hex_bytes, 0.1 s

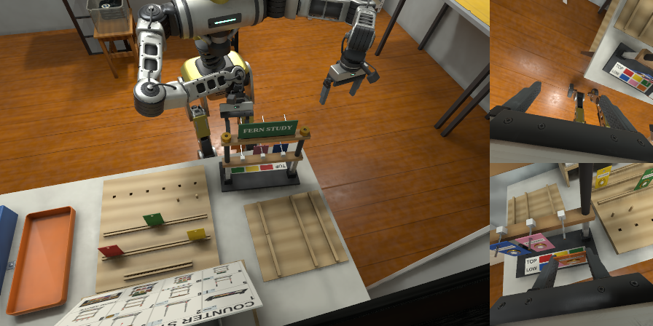R -1 756 622, 8 73 -67, -99 0 -12, 51. L 333 644 721, 0 100 0, -92 0 -39, 110. Base. Camera 898, 2 83 56, 100 -3 0

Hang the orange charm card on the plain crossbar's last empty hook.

8487F481F800800800967800800800800800800000800800800
